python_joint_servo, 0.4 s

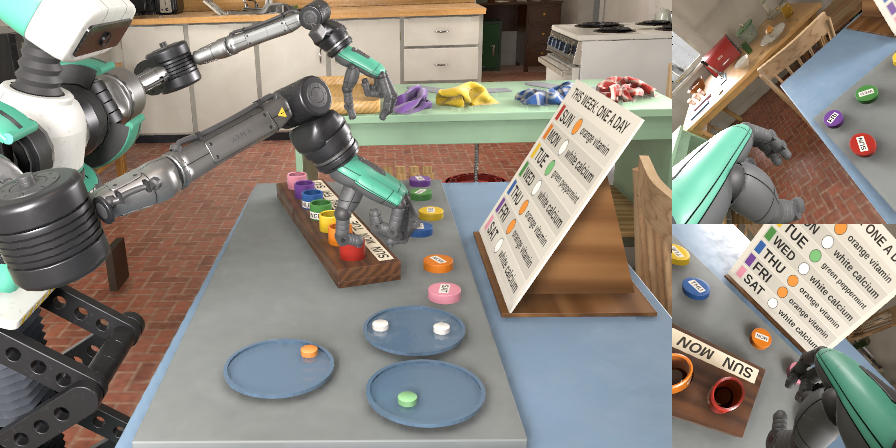R joints 108 54 -79 105 72 -77 43, 597 -180 72, -7 0 -100, 99 15 -7, 17, tips 17 24 107, 17 68 108, 6 44 72, -10 41 61, -21 39 56. L joints 130 76 -95 91 90 -72 10, 591 423 135, -1 0 -100, -100 9 1, 47, tips 15 -16 125, 24 -78 125, 6 -78 126, -10 -40 66, -22 -39 60. Torso joints 130. Base. Camera 592 -1100 434, -5 94 -33, 100 4 -3
right.servo_j([1.885, 0.942, -1.370, 1.824, 1.261, -1.349, 0.744])
right.gripper.move(0.017)
right.move_thumb(0.017, 0.024, 0.107)
right.move_index(0.017, 0.068, 0.108)
right.move_middle(0.006, 0.044, 0.072)
right.move_ring(-0.010, 0.041, 0.061)
right.move_little(-0.021, 0.039, 0.056)
left.servo_j([2.273, 1.333, -1.667, 1.582, 1.564, -1.249, 0.174])
left.gripper.move(0.047)
left.move_thumb(0.015, -0.016, 0.125)
left.move_index(0.024, -0.078, 0.125)
left.move_middle(0.006, -0.078, 0.126)
left.move_ring(-0.010, -0.040, 0.066)
left.move_little(-0.022, -0.039, 0.060)
torso.move(0.130)
base.move(0.000, 0.000, 0.000)

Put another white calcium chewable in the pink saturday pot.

right.servo_j([1.842, 1.013, -1.341, 1.544, 1.463, -1.174, 0.175])
right.gripper.move(0.016)
right.move_thumb(0.017, 0.026, 0.107)
right.move_index(0.017, 0.069, 0.107)
right.move_middle(0.006, 0.044, 0.074)
right.move_ring(-0.010, 0.041, 0.064)
right.move_little(-0.021, 0.039, 0.059)
left.servo_j([2.272, 1.332, -1.668, 1.581, 1.563, -1.247, 0.174])
left.move_thumb(0.015, -0.015, 0.125)
left.move_ring(-0.010, -0.041, 0.065)
